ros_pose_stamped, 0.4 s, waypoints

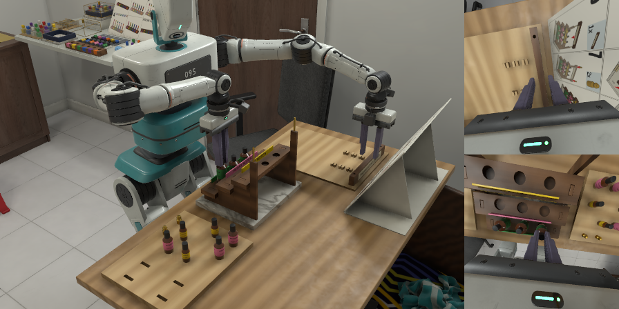R 346 -79 148, 0 0 -100, 8 -100 0, 15. L 619 367 72, 0 0 -100, 100 7 0, 36. Base. Camera 1242 -1005 922, -58 64 -51, 75 66 -3
right_pose: {position: {x: 0.3457, y: -0.0790, z: 0.1482}, orientation: {x: -0.999, y: -0.040, z: -0.001, w: 0.000}}
right_gripper: {position: 0.0147}
left_pose: {position: {x: 0.6194, y: 0.3668, z: 0.0723}, orientation: {x: -0.682, y: -0.731, z: -0.001, w: 0.002}}
left_gripper: {position: 0.0357}
base: {forward: 0.0000, left: 0.0000, turn_left: 0.000}

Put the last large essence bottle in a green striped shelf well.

right_pose: {position: {x: 0.3457, y: -0.0790, z: 0.1442}, orientation: {x: -0.999, y: -0.040, z: 0.000, w: 0.001}}
right_gripper: {position: 0.0000}
left_pose: {position: {x: 0.6200, y: 0.3665, z: 0.0718}, orientation: {x: -0.679, y: -0.734, z: -0.002, w: 0.000}}
